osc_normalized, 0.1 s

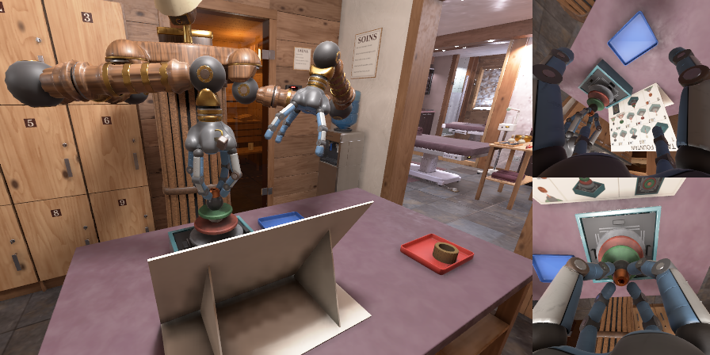R 665 -5 228, 0 -1 -100, -65 -76 0, 37, tips 0 -29 179, 28 0 179, 0 28 179, -28 0 179. L 579 278 319, 6 -34 -94, -15 93 -34, 195, tips 0 110 179, 110 0 179, 0 -110 179, -110 0 178. Base. Camera 1294 -85 469, -89 32 -32, 34 94 1

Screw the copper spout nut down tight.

[0.000, 0.000, 0.000, 0.005, -0.002, 0.046, 0.62, 0.000, 0.000, 0.000, 0.000, 0.000, 0.000, 0.000, 0.000, 0.000, 0.000, 0.000, 0.000, 0.000, 0.000, 0.000, 0.000, 0.000, 0.000, -1.00, 0.000, 0.000, 0.000, 0.000, 0.000, 0.000, 0.000, 0.000, 0.000, 0.000, 0.000, 0.000, 0.000, 0.000, 0.000]
